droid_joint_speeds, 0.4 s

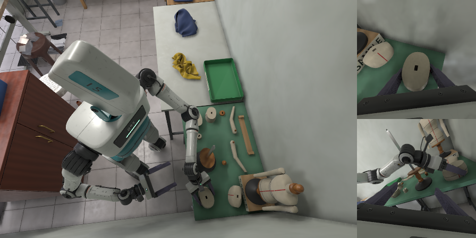R joints -22 31 -9 127 -94 38 -22, 375 -63 919, 52 84 -18, 57 -50 -65, 128. L joints 54 8 -73 76 -154 62 46, 607 -61 824, 58 -25 -78, -40 -92 -1, 87. Torso joints 379. Base. Camera 487 -127 1950, -22 33 -92, 85 52 -2

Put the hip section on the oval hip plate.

[0.00, 0.00, 0.00, 0.00, 0.00, 0.00, 0.00, 0.00, 0.13, 0.06, 0.08, 0.25, 0.13, 0.26, -0.01, 0.40, 0.000, 0.000, 0.000, 0.000]
